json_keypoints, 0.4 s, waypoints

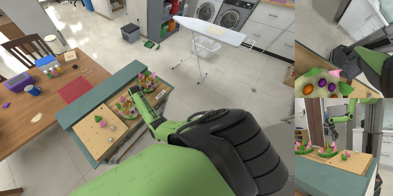R 451 -145 134, 25 23 -94, -92 -25 -31, 6, tips 15 32 124, 15 61 125, 7 44 66, -10 41 59. Base. Head -28 58. Camera 111 -33 897, 47 -25 -85, -47 -88 0
{"arm": {"points": [420.4, -172.0, 246.6, 462.5, -141.4, 137.7, 438.9, -147.8, 129.8], "thumb": [14.7, 32.1, 124.3], "index": [15.4, 61.4, 125.3], "middle": [6.7, 44.1, 65.6], "ring": [-9.8, 41.4, 59.1]}, "base": [0.0, 0.0, 0.000], "head": [-0.490, 1.011]}

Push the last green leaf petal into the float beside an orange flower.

{"arm": {"points": [425.3, -219.6, 288.3, 466.0, -165.8, 188.2, 447.4, -180.6, 176.2], "thumb": [14.8, 31.3, 124.3], "index": [15.5, 62.3, 125.2], "middle": [5.8, 43.7, 71.3], "ring": [-9.8, 40.4, 65.1]}}
